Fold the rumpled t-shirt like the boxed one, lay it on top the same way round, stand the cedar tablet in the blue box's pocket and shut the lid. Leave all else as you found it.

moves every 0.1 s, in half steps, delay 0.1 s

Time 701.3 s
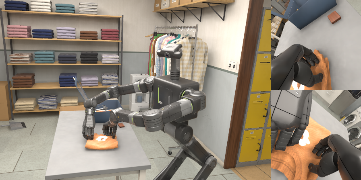C514 R431667588499600499512500401028t515525625i521568626m504567625r487569621l472569609e458615681 L464667593499600500549500413028t515475624i521433625m504433625r488433622l472431609e524604514

Rt500506500i500494500m500495500r500496500l500495500 Li500506500m500504500r500506500l500505500
Rt500506500i500493500m500494500r500496500l500495500 Lt500494500i500506500m500505500r500506500l500505500
Rt500507499i500493499r500496500l500495500 Lt500494500i500507500m500505500r500506500l500505500
R504504501t500508499i500492499m500494499r500496500l500495500 Lt500494499i500507499m500505500r500506499l501505500
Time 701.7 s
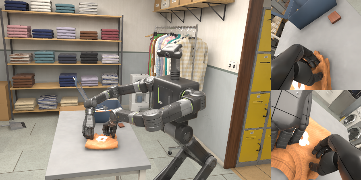C514 R431667588499600499512499401020t515528625i521564626m504561626r487564621l472562609e458615681 L464667594499600500549501413019t515472625i521437626m504438625r488440622l472437609e524604514

Rt500508499i500492499m500494499r500496500l500495500 Lt500493499i500508499m500505500r500506499l501505500
R501506502m500494499r500496500l500495500 Lt501493499i500508499m500505500r500506500l500505500
Rt500507500i500493500m500495500r500496500l500495500 Lm500505500l500505500
Rt500507500i500493500m500495500r500495500l500494500 Lt501494500i500507499m500506500r500505500l500505500
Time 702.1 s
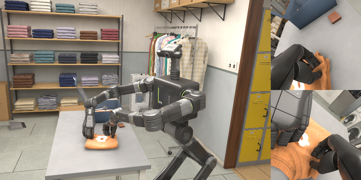C514 R431667588499600499512500401009t515533625i521558626m504556626r487558621l472556609e458615681 L464667594499600500549501413009t515467625i521444626m504443626r488447622l472444609e524604514

Rt500508500i500492499m500494500r500495500l500494500 Lt500494500i500507499m500506500r500506500l500505500
Rt500506499i500491497m500493499r500495500 Lt500493499i500507498m500506499l500505500
Rt500504499m500492499r500495500 Lt501497499i500507498m500507499
R502506500t501513496i499494498m500496498r500494500 Lt501490497i499506498m500503498r500501499
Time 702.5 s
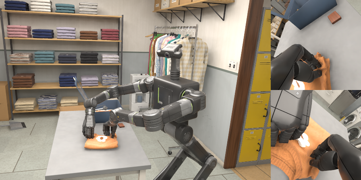C514 R431667588499600499512500401001t515535626i522550625m504553627r487552621l472550609e458615681 L464667594499600500549501413004t514466626i522448626m504448626r488453622l472450609e524604514

Rt502524492i498491497m501495496 Lt502479493i498510496m501505497
Rt503533486i498485494m501493495 Lt504469488i498515494m501507496
R502504500t504534485i498484493m501493496 Lt504467486i498517493m501508496
hold
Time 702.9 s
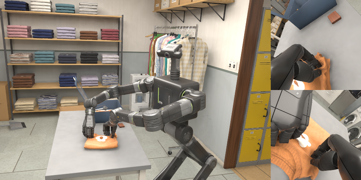C514 R431667588499600500512500401000t514538625i519550625m504550625r487547621l472549609e458615681 L464667594499600500549500413000t515464625i524450626m504448626r487453622l472451609e524604514

R502504500 L504506499i495516493m501510496
Lt504468486
Ri498483492m500493496 Lm500510495
Rt504532485 Lm500510495
R502506500i498483492
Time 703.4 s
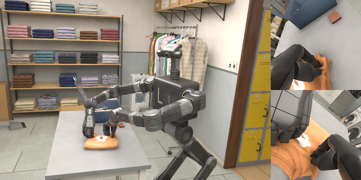C514 R431667588499600500512500401000t514539625i520550625m504550625r487547621l472549609e458615681 L464667594499600500549500413000t515464625i523450626m503448626r487453621l472451609e524604514

R502506500 L503504497i496517492
hold
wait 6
R502498499 L505498497
R503492497 L505492495
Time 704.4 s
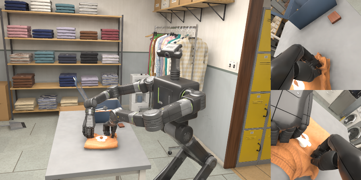C514 R431667588499600500512500401000t514540625i521550626m503550624r487547621l472549609e458615681 L464667594499600500549500413000t515463625i523449626m503448626r487453621l472451609e524604514

R503484495 L503484495
R503478495 L503478495
R505472495 L503474495
R505472495500500498500 L505472495
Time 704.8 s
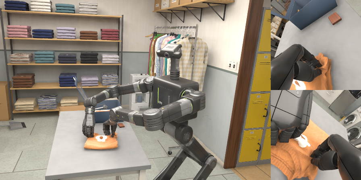C514 R431665587499600500512500401000t514540625i521550626m503550624r487547621l472549609e458614681 L464665593500600500549500413000t515463625i523449626m503448626r487453621l472451609e524602513

R505472495m501493497 L505472495500502500500
R503472495 L503472495
R503470495 L503472495
R503470495 L503472495
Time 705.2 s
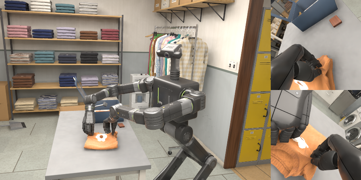C514 R431660587500600500512500401000t514540625i521550626m504550625r487547621l472549609e457612681 L464660592500600500549500413000t515463625i523449626m503448626r487453621l472451609e525600512

R503474495 L505474497
R503476495 L503474497
R503476495 L503476497
R503478495 L503480495
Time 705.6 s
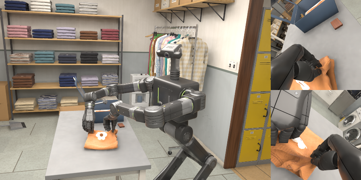C514 R432655586500600500512500401000t514540625i521550626m504550625r487547621l472549609e456611680 L464655591500600500549500413000t515463625i523449626m503448626r487453621l472451609e525598511

hold
hold
hold
R502498500
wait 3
R505504497 L503502495
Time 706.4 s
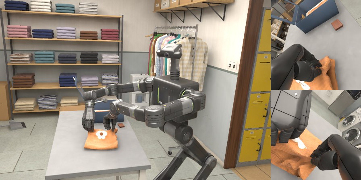C514 R432653585500600500512500401000t514540625i521550626m504550625r487547621l472549609e456610679 L465653591500600500549500413000t515463625i523449626m503448626r488453621l472451609e525597510

R506510493 L504508491e503498497
R506516491 L505516489
R504518491 L507518489500498500500
R504520493 L506520491
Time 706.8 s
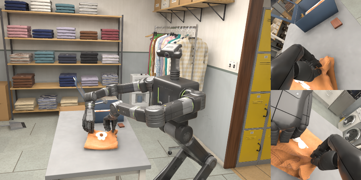C514 R432655584500600500512500401000t514540625i521550626m504550625r487547621l472549609e456611679 L465655589500600500549500413000t515463625i523449626m503448626r487453621l472451609e526596510

R503522495 L504520491
R503522497 L504522493
R502522499 L503522495
R502522499 L503522497
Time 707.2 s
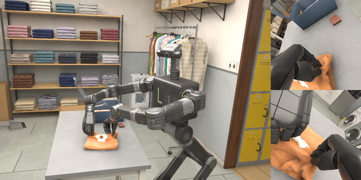C514 R432660583500600500512500401000t514540625i521550626m504550625r487547621l472549609e456613678 L465660588500600500549500413000t515463625i523449626m503448626r488453621l472451609e527599509

R502520500 L502522499
R502518500 L502520499
R502516500500502500500 L502516499500500500500
R504510501
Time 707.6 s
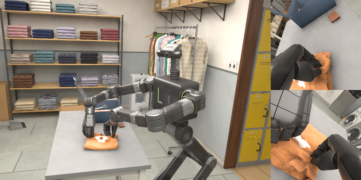C514 R432664583500600500512500401000t514540625i521550626m504550625r487547621l472549609e457615678 L465664588500600500549500413000t515463625i523449626m503448626r488453621l472451609e527602509

hold
R502498500
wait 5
R502498499500498502500t504526488i498486494m501496498r500502501l500502500 Lt503473488i497514494m501507496r500497501l499497500
Rt502507496i500503500m500509500r500509501l498511502 Lt502492496i498497500m501494499r500491501l498489502
